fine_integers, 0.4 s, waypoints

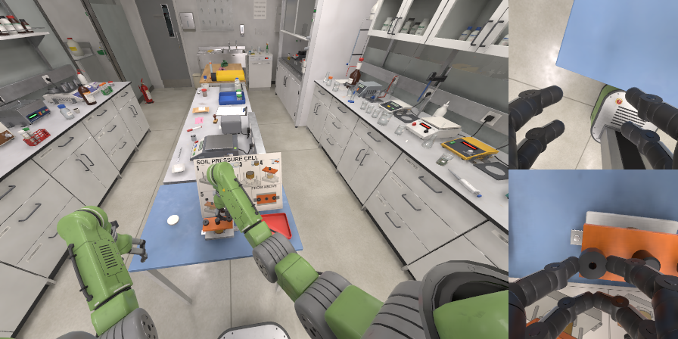R 549 54 106, 0 0 -100, -13 99 0, 20, tips 19 -18 146, 18 18 147, -18 5 144, -18 -5 144. L 400 408 108, 0 0 -100, 33 -94 0, 56, tips 18 37 147, 18 -36 146, -18 -36 146, -18 36 146. Base. Camera 117 -8 771, 73 -9 -68, -12 -99 0
54878,5397,10574,-2064,31341,-60,1973,1868,-1805,14597,1842,1768,14681,-1842,472,14370,-1842,-533,14358,39966,40794,10813,30935,5227,-75,5645,1842,3662,14661,1842,-3583,14645,-1842,-3583,14645,-1842,3581,14644,0,0,0

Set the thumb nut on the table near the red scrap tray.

50263,2308,10753,-9143,30041,-63,476,1862,210,13696,2042,-1435,13078,-1842,-1638,13157,-1842,1568,13154,39923,40777,10846,30937,5228,-70,5679,1842,3634,14616,1842,-3619,14649,-1842,-3619,14649,-1842,3617,14648,15,0,0
